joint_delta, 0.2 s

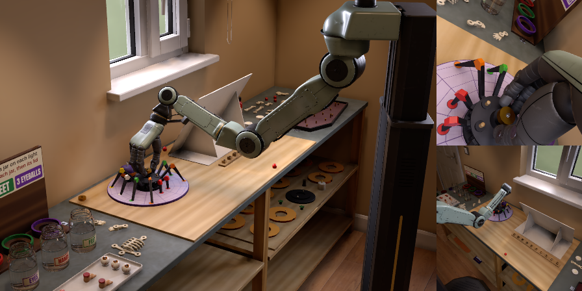R joints 21 39 75 35 -99 -61, 713 -117 84, 0 0 -100, 65 76 0, 27, tips 20 33 149, 31 80 150, 8 79 150, -13 48 80. Torso joints 548. Base. Camera 281 1857 979, 9 -92 -37, -100 -10 1

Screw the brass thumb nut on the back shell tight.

R500566377530442330501t500500500i500500500m500499500r500500500 B500500500
